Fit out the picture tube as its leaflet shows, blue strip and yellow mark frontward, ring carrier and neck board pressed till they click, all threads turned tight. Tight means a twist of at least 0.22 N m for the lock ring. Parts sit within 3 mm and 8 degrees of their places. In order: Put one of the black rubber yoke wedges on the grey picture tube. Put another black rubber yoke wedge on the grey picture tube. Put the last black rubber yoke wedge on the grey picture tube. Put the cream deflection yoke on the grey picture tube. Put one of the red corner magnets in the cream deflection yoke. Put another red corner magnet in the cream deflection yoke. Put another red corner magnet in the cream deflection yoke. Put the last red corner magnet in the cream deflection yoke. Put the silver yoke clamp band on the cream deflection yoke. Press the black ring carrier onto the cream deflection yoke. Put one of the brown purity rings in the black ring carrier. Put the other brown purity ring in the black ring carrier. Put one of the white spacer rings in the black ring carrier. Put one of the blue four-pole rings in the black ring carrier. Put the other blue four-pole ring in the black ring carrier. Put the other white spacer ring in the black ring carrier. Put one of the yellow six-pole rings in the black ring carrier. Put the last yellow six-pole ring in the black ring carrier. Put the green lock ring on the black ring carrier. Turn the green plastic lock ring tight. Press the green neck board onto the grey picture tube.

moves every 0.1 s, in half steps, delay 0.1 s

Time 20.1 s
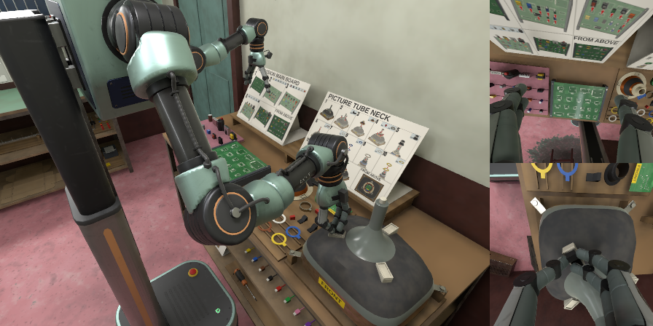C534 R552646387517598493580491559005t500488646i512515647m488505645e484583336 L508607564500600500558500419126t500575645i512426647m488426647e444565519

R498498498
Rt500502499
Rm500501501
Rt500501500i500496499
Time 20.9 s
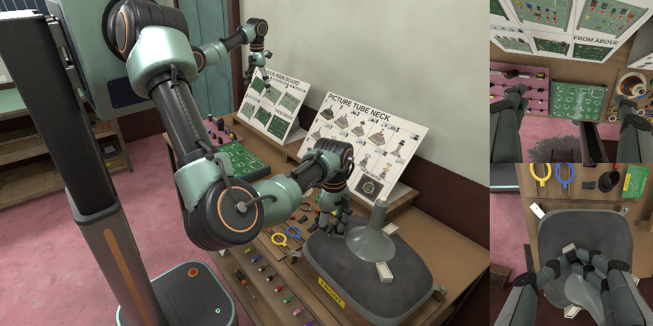C534 R552646386516599501580487558007t500487646i512515647m488506645e486577331 L508607564500600500558500419126t500575645i512426647m488426647e444565519

Rt500495500i500504500m500505500
Rt500495500i500504500m500509501
Ri500500499m500508501
Rm500506501
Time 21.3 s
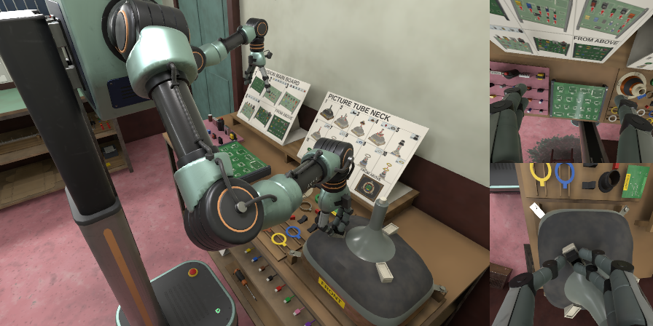C534 R552646386516599501580487558016t500482646i512520647m488512646e486577331 L508607564500600500558500419126t500575645i512426647m488426647e444565519

hold
Ri500499500m500502500
hold
hold
R498482500
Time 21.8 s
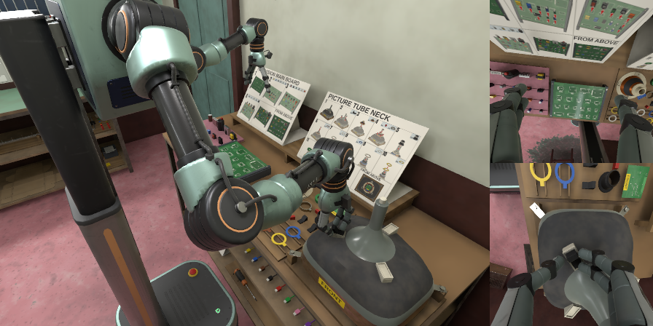C534 R552646386516599501580487558020t500481646i512519646m488518646e486577331 L508607564500600500558500419126t500575645i512426647m488426647e444565519

R496468501t500499500i500501500m500501500
R495464507500508500500
R493470517500518500500
R490482542500540500500
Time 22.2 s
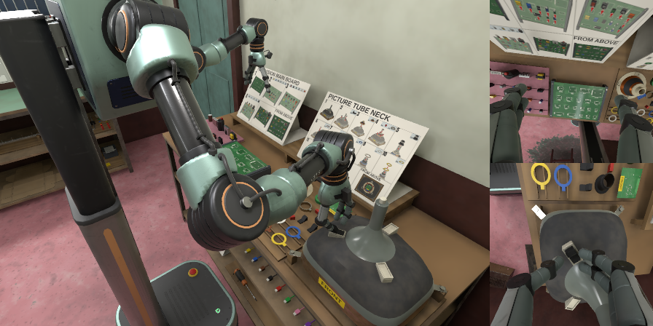C534 R552640387516599500582487555022t500480646i512519646m488519646e488574329 L508607564500600500558500419126t500575645i512426647m488426647e444565519

R484496567500560500500
R479510584500574500500
R476520593500582500500
R478532591500584500500
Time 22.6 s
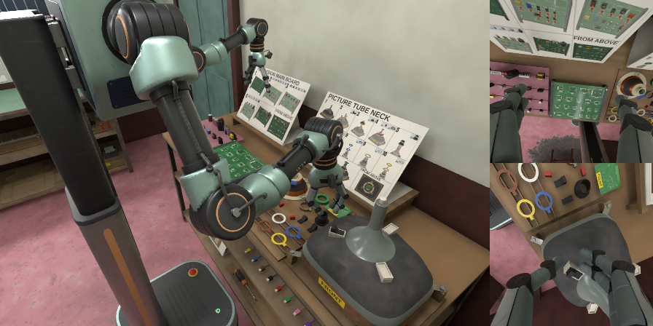C534 R548642403513599493599487506022t500480646i512519646m488519646e481595355 L508607564500600500558500419126t500575645i512426647m488426647e444565519

R480544588500586500500
R483552582500586500500
R484558577500586500500
R487564573500586500500
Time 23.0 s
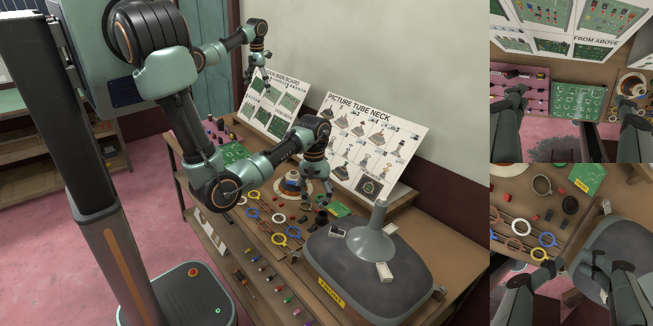C534 R545651419507599487588488454022t500480646i512519646m488519646e477601377 L508607565500600500558500419126t500575645i512426647m488426647e444565519

R489570571502586500500
R492572562502586500500
R492576554502584500500
R495564533502568498500
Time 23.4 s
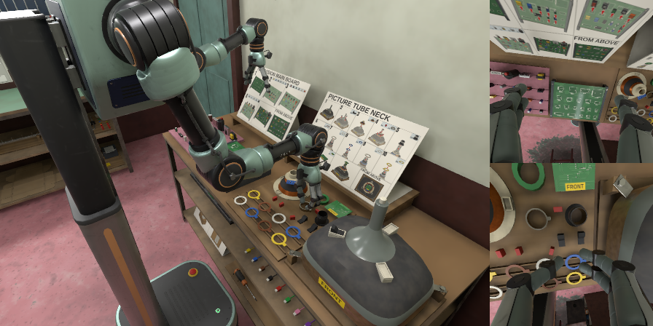C534 R543668435496599486538488408022t500480646i512519646m488519646e480599397 L508607565500600500558500419126t500575645i512426647m488426647e444565519

R497552517502552498500
R498528502502528500500
R498510498500512500500
hold
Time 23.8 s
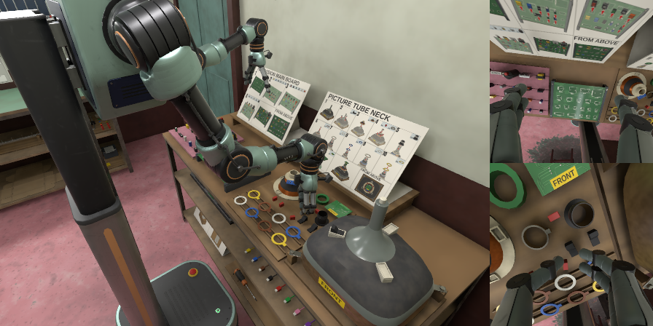C534 R542676437493599487514488402022t500480646i512519646m488519646e483597400 L508607565500600500558500419126t500575645i512426647m488426647e444565519

hold
R500518500
R502540500
R502544500
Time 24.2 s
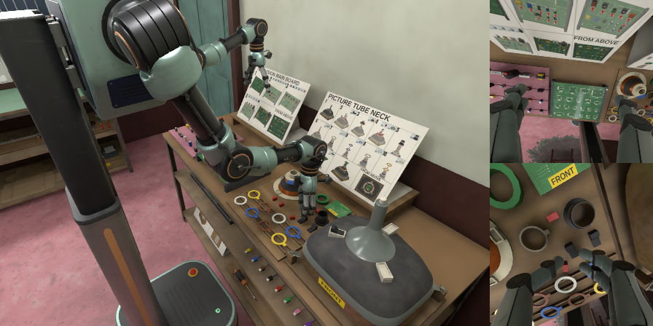C534 R542678437493599487514488402022t500480646i512519646m488519646e484597400 L508607565500600500558500419126t500575645i512426647m488426647e444565519

R502532500
R500516500
hold
hold
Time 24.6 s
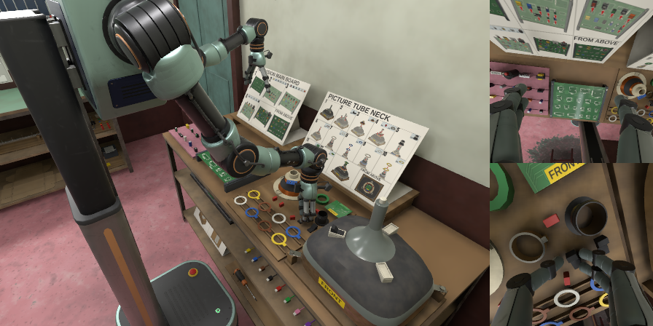C534 R543685437493599487514488402022t500480646i512519646m488519646e487595402 L508607565500600500558500419126t500575645i512426647m488426647e444565519

Rt500505500i500496500m500496500
Rt500506500m500495500
Rt500506500i500495500
Rt500506500i500495500m500495500
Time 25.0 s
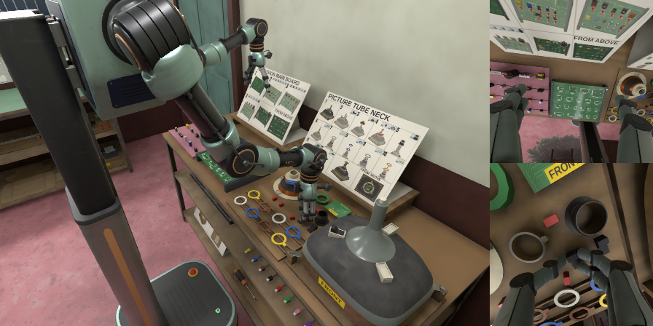C534 R543685437493599487514488402014t500484646i512516646m488515647e487595402 L508607565500600500558500419126t500575645i512426647m488426647e444565519

Rt500506500i500495500m500495500
Rt500500499i500501500m500495500
Ri500500499m500495500
Rm500495500
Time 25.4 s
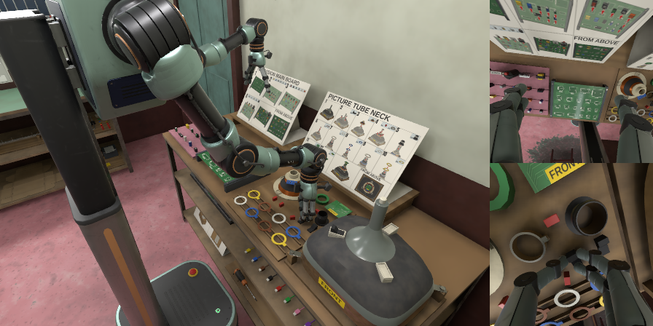C534 R543685437494599487514488402009t500487646i512516647m488510647e487595402 L508607565500600500558500419126t500575645i512426647m488426647e444565519

Rm500495500
Rt500503499i500498499m500499499
Rt500505498i500496499m500498498
Ri500497499
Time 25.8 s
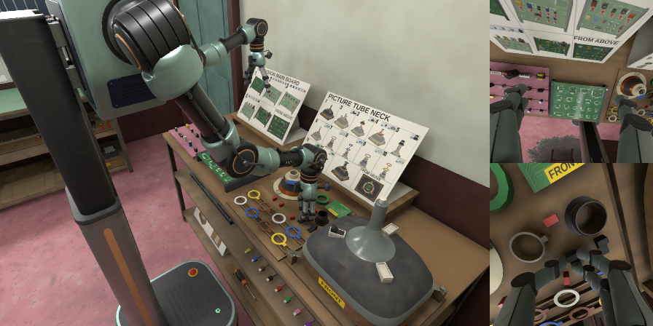C534 R543685437493599487514488402007t500486645i512515646m488507646e487595402 L508607565500600500558500419126t500575645i512426647m488426647e444565519

Ri500496499
Rt500503499
Rt500501500i500497499m500501501
R498496498
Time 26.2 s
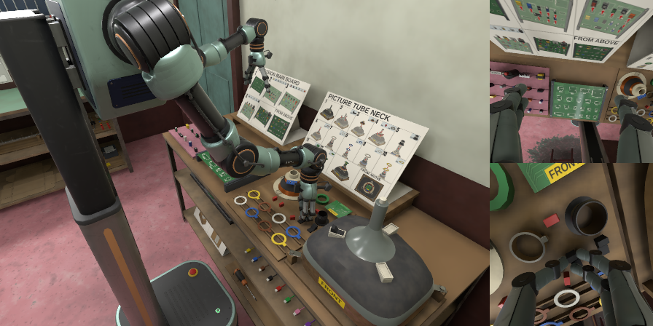C534 R543685437493599487514488402006t500488645i512515646m488505645e487595402 L508607565500600500558500419126t500575645i512426647m488426647e444565519

R498482498
R500466498
R501450496
R509438491498500500500
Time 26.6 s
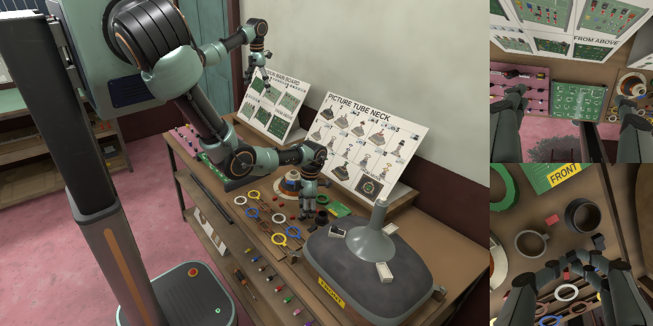C534 R543680437494599487514488402007t500487645i512515646m488506646e485596401 L508607565500600500558500419126t500575645i512426647m488426647e444565519

R525428476496500501500
R543420463494500499500
R558418454492500499500
R563420448490502502500
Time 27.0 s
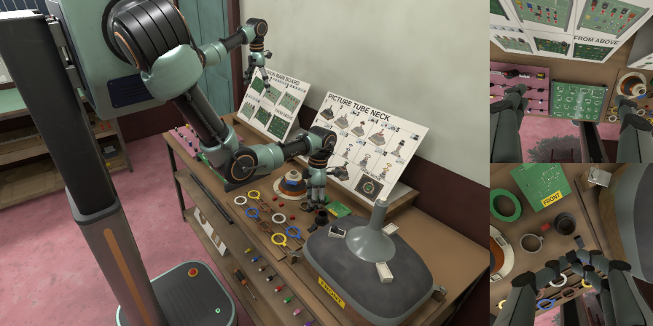C534 R550665432494599484514485402007t500487645i512515646m488506646e486597397 L508607565500600500558500419126t500575645i512426647m488426647e444565519

R564424443492502501500
R566428441492500501500
R567436439492500501500
R569444434492500499500
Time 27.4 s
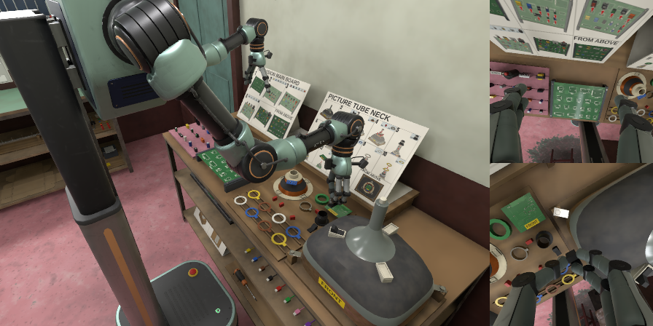C534 R564650420493597478513479403007t500487645i512515646m488506646e497592392 L508607565500600500558500419126t500575645i512426647m488426647e444565519

R570452428492500499500
R571458422490500500500
R572468420490500500500
R568476420492500499500
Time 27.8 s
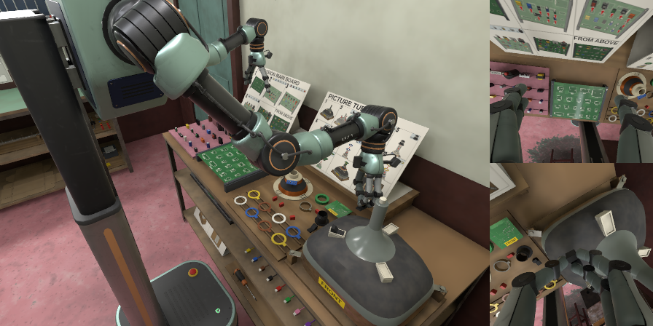C534 R579641404493596472513473405007t500487645i512515646m488506646e509585387 L508607564500600500558500419126t500575645i512426647m488426647e444565519

R557482428
R546490442496500499500
R527506465
R508516487
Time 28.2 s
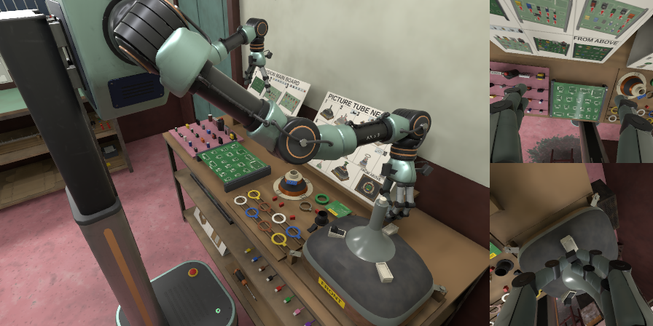C534 R591638390493595469513470406007t500487645i512515646m488506646e518576384 L508607564500600500558500419126t500575645i512426647m488426647e444565519

R498514498500498500500
hold
hold
hold
hold
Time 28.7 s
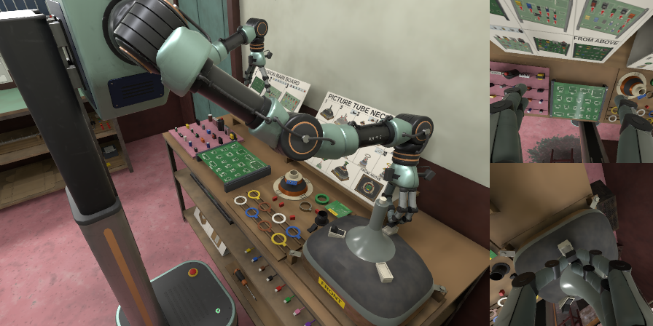C534 R592641390493595469514470406007t500487645i512515646m488506646e520574385 L508607564500600500558500419126t500575645i512426647m488426647e444565519

hold
R496508501500502498500
R496516503
R496516501498502500500
R498512500
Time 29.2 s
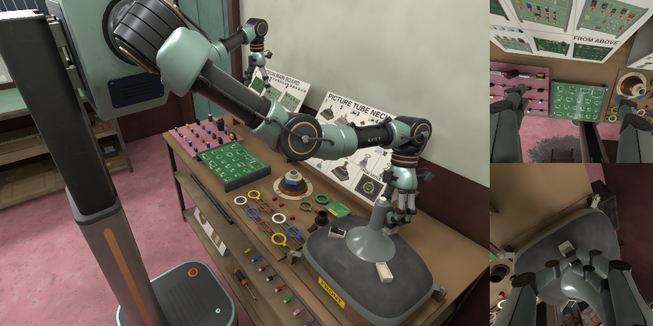C534 R592643390493595468513469406007t500487645i512515646m488506646e520574386 L508607564500600500558500419126t500575645i512426647m488426647e444565519

R498508502
R499504504502500498500
R496500501510500498500
R495500497518500499500
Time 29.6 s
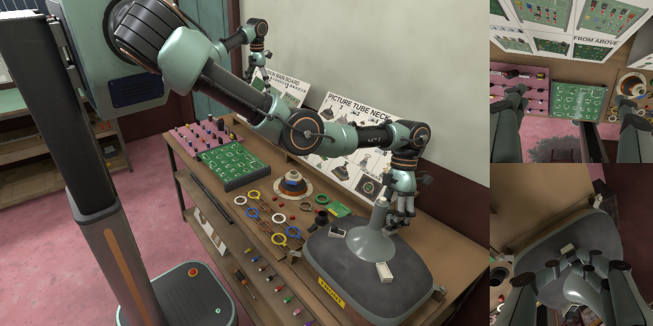C534 R592645390493594468512469406007t500487645i512515646m488506646e521573388 L508607564500600500558500419126t500575645i512426647m488426647e444565519

R497500492524500500500
R497500492526500498500
R497498492520500497500t500502499
R497498496508500499500t500503499
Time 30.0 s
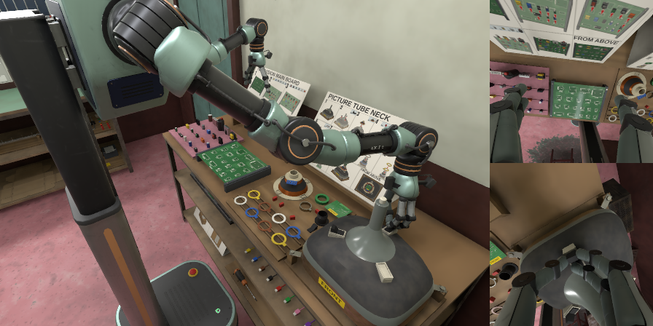C534 R592646390494598483512484402007t500487645i512515646m488506646e519575380 L508607564500600500558500419126t500575645i512426647m488426647e444565519

Rt500504499
hold
Rt500503499
Rt500501500i500499500
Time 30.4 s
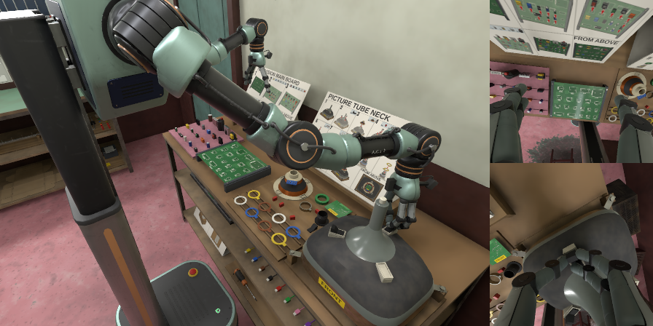C534 R592646390494599486512487402006t500487645i512514646m488506646e519575378 L508607565500600500558500419126t500575645i512426647m488426647e444565519

Rt500499500i500501500
Rt500497500i500502500m500502500
Rt500496500i500504500m500504500
Rt500495500i500505500m500506500
Rt500497500i500503500m500512501
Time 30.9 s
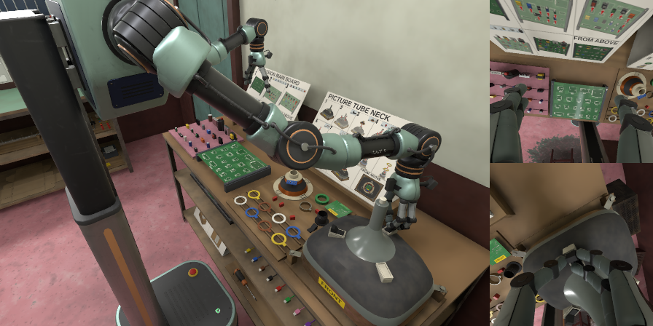C534 R592646390494599486512487402011t500484646i512516646m488507645e519575378 L508607564500600500558500419126t500575645i512426647m488426647e444565519

Ri500500501m500513502
Rm500513502
Rm500511502
Rm500510502
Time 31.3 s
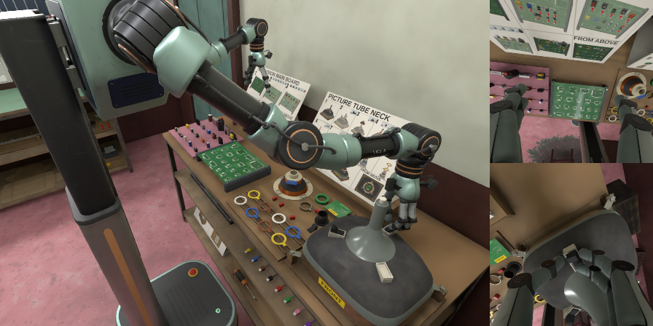C534 R592646390494599486512487402019t500481646i512519647m488516645e519575378 L508607564500600500558500419126t500575645i512426647m488426647e444565519

hold
hold
hold
Rm500502501
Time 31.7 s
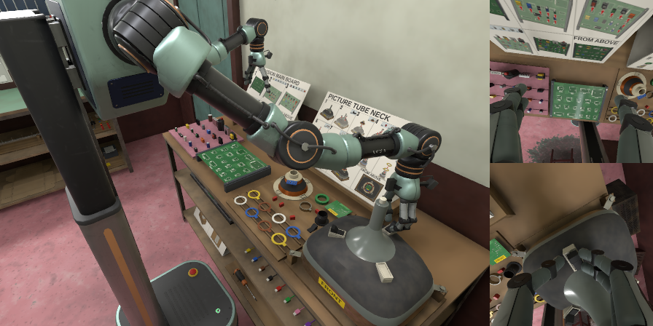C534 R592646390494599486512487402022t500481646i512518647m488522646e519575378 L508607564500600500558500419126t500575645i512426647m488426647e444565519

Rm500500501
Rm500496500
Rm500494499
R498484500
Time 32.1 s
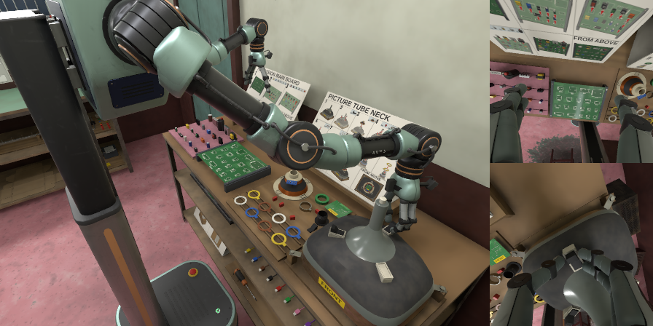C534 R592646390494599486512487402023t500481646i512518647m488523647e519575378 L508607564500600500558500419126t500575645i512426647m488426647e444565519

R496470501t500499500i500501500
R492466503m500499500
R483470509
R465484524
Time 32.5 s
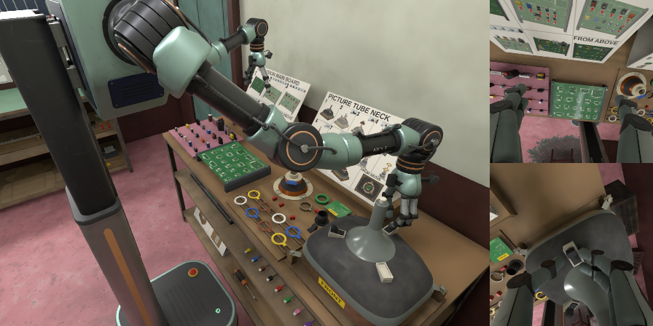C534 R591641390494599486512487402022t500480646i512519647m488519647e517577376 L508607564500600500558500419126t500575645i512426647m488426647e444565519

R444496545
R429508564
R424512571
R421520575502498502500
